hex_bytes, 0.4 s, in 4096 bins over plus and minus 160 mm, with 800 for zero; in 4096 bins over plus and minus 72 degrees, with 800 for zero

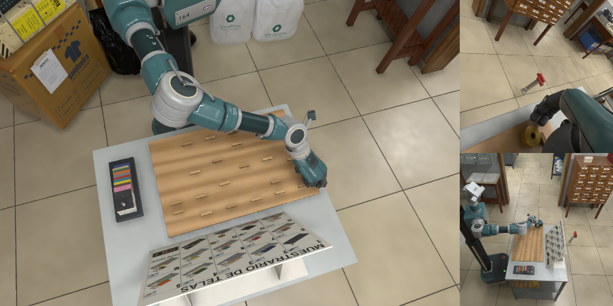R 275 918 358, -1 100 -1, 81 0 -59, 48, tips 15 16 125, 24 78 126, 6 79 126, -10 40 66, -22 39 60. Base. Camera 946, 3 90 43, 100 -3 0

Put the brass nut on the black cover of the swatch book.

7FB8058068008008009D980082C7F38007BC7FA7FF7C27F8800800800800800800800800800
